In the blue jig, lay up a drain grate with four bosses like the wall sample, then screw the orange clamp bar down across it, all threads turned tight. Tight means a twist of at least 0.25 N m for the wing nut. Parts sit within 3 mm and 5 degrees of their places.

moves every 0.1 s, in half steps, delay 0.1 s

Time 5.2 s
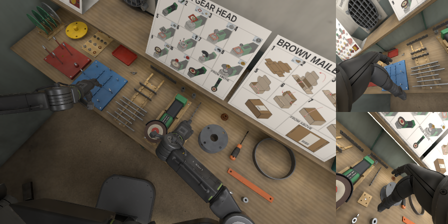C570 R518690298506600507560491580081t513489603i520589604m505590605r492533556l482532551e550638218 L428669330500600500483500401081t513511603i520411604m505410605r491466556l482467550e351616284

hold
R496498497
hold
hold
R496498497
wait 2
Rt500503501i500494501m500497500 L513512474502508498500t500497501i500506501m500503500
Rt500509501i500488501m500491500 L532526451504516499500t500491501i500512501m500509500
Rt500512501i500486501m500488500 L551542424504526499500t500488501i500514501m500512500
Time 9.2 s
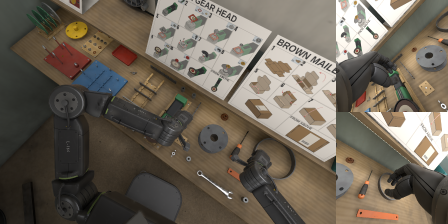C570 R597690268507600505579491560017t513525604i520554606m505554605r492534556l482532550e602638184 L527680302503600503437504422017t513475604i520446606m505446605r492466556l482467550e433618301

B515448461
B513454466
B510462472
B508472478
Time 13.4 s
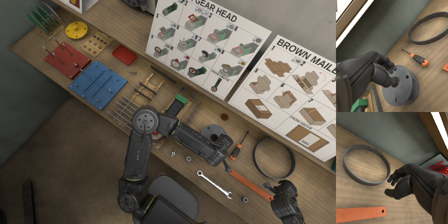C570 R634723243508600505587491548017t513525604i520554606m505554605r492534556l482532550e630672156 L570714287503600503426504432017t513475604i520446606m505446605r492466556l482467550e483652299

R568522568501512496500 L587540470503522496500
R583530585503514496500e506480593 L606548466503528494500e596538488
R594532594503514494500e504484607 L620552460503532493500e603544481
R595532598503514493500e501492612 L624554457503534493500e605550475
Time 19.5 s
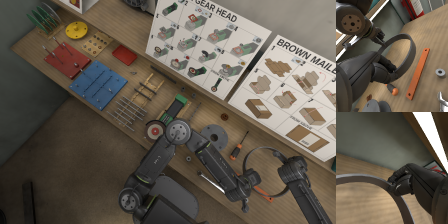C570 R644712269513599505592486536000t513533604i520543605m505544605r491535547l482535543e628660183 L594712249513599505408514464000t514466604i521455606m507456605r492465547l482465543e512660291

B498510500
B497515500
L492494500 B497520500
B496525500
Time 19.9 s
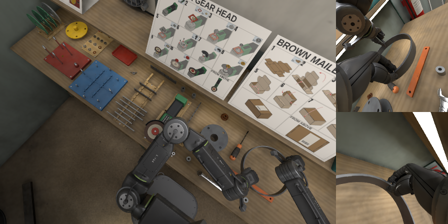C570 R641712270513599506592486536000t513533604i520543605m505544605r491535547l482535543e624660185 L591712250513599505408514464000t514466604i521455606m507456605r492465547l482465543e509660292

B495530500
B494535500
B493540500
B492544500
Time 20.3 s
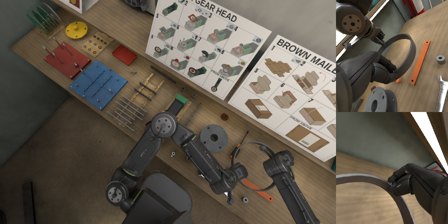C570 R630712276513599506592486536000t513533604i520543605m505544605r491535547l482535543e613660190 L580712256513599505408514464000t514466604i521455606m507456605r492465547l482465543e497660298

Lt505470484i494518491r499499500 B492548500
B491552499
B491556499
B490559500
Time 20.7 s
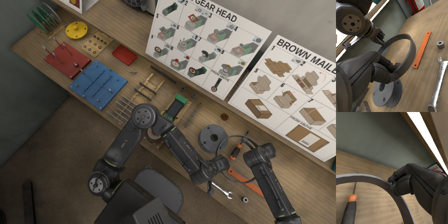C570 R611712284513599506592486536000t513533604i520543605m505544605r491535547l482535543e594660198 L561712264513599505408514464000t514466604i520455606m507456605r491464547l482465543e479660306

B489562500
B488565500
B488568500
B488570500
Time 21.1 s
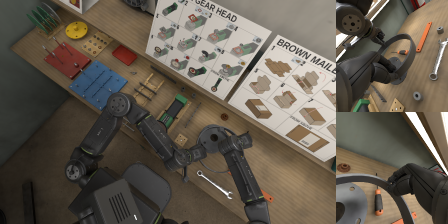C570 R587712295513599505592486536000t513533604i520543605m505544605r491535547l482535543e570660209 L537712275513599505408514464000t514466604i520455606m507456605r491464547l481465543e455660317

B488571500
B488573500
B488574499
B487575499
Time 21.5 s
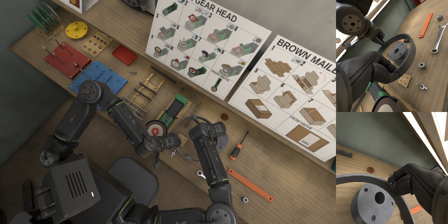C570 R559712308513599506592486536000t513533604i521543605m505544605r491535547l482535543e542660222 L509712288513599505408514464000t514466604i520455606m507456605r491464547l481465543e427660330

B487575500
R496494497 B487575500
B487575500
B487574500
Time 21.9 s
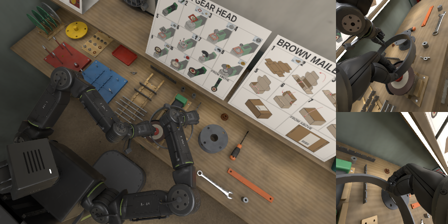C570 R529712321513599505592486536000t513533604i521543605m505544605r491535547l482535543e512660235 L479712302513599505408514464000t514466604i520455606m507456605r491464547l481465543e397660344

B488573500
B488571499
B488570499
B488568500
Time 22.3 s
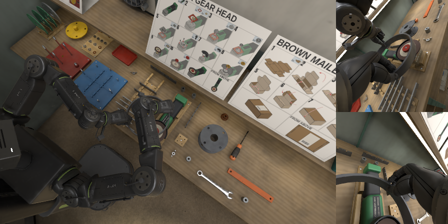C570 R500712335513599505592486536000t513533604i521543605m505544605r491535547l482535543e484660248 L450712315513599505408514464000t514466604i520455606m507456605r491464547l481465543e369660357

B489565500
B489562500
B490559500
B490556500
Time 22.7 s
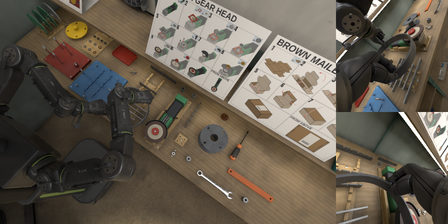C570 R474712346513599505592486535000t513533604i521543605m505544605r491535547l482535543e458660260 L424712327513599505408514464000t514466604i520455606m507456605r491464547l481465543e343660369

B491552499
B492548499
B493544500
B493540500
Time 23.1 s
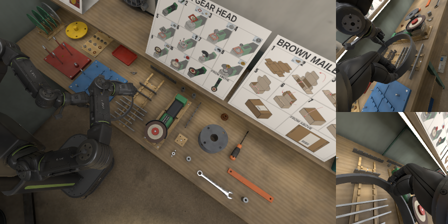C570 R454711356513599505592486535000t513533604i521543605m505544605r491535547l482535543e437660270 L403712336513599505408514464000t514466604i520455606m507456605r491464547l481465543e322660378

B494535500
B495530500
B495526500
Rt505529484i495485492m499486490r500501500l500501500 B496521500
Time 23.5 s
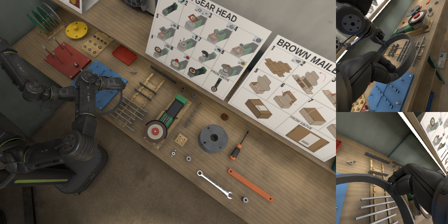C570 R439711363513599505592486535000t513533604i521543605m505544605r491535547l482535543e423660276 L389712343513599505408514464000t514466604i520455606m507456605r491464547l481465543e308660385

B497515500
B499510500
Lt504471484
hold
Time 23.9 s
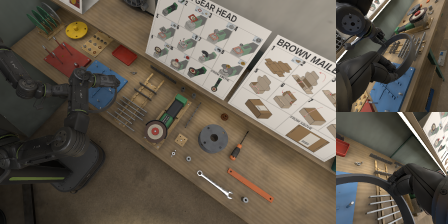C570 R433711365513599505592486535000t513533604i521543605m505544605r491536547l481535543e416660279 L383712346513599505408514464000t514466604i520455606m507456605r491464547l481465543e302660388

hold
hold
hold
hold
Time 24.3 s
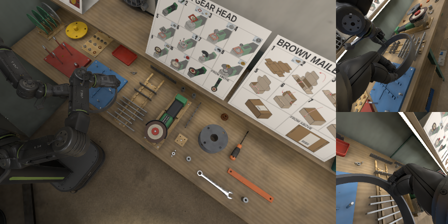C570 R434712365513599505593486535000t513533604i521543605m505544605r491536547l481535543e416660279 L383712346513599505408514464000t514466604i520455606m507456605r491464547l481465543e302660388

hold
hold
hold
R485504524500496500500 L489504516500496500500
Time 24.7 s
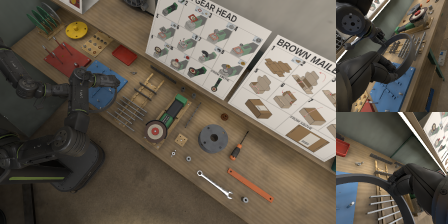C570 R433712366513599505593486535000t513533604i521543605m505544605r491536547l481535543e416660280 L383712346513599505408514464000t514466604i520455606m507456605r491464547l481465543e301660388

R474512552500490500500 L479514537500492500500
R462522580498486500500 L471524557498486500500
R455528595498484498500 L466528569498484500500
R452532601500482498500e475510597 L466532571498482500500
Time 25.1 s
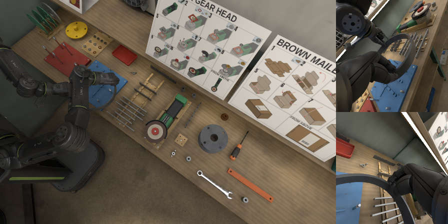C570 R431714372512599505591486539000t513533604i521543605m505544605r491536547l481535543e415660286 L381714350513599505409514461000t514466604i520455606m507456605r491464547l481465543e299661391

R452532601500482498500e471514596 L466532571500482500500
R450530600500482500500e467518597 L466532571500482500500
R450530600500482500500e465524595 L468530571500482500500
R453528593500484500500e465526585 L469528565500484500500
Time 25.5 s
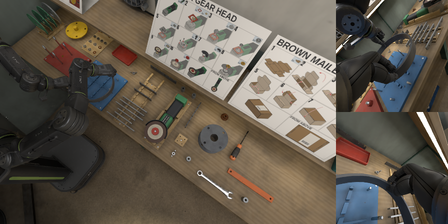C570 R424719388512599506587486547000t513533604i521543605m505544605r491536547l481535543e411662300 L376719362512599506413513452000t514466604i520455606m507456605r491464547l481465543e292665396

R460524578500486498500i495484492m499486492e468524571 L473524556500486500500
R472514552502490498500e476518548 L481516537
hold
hold
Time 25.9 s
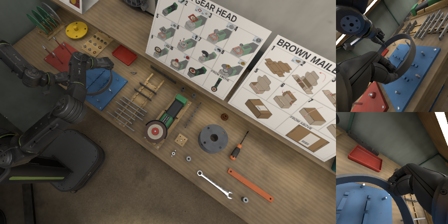C570 R417724401512599506583487554000t513533604i519543605m504545605r491536547l481535543e406665312 L372724372512599506417513445000t514466604i520455606m507456605r491464547l481465543e287668400

hold
hold
hold
R500508500 L500506498
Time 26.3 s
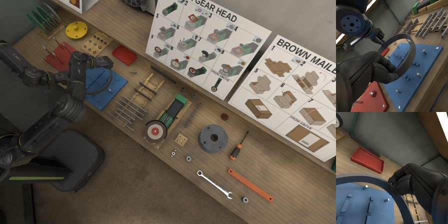C570 R417724403512599507582486555000t512533604i519543605m504545605r491536547l481535543e406665313 L372725373512599506418513445000t514466604i520455606m507456605r491464547l481465543e286668400

R502518498 L500518498
R502530498500500502500 L500528498e510516500
R500536498 L500534500e510516500
R498540498 L498540498
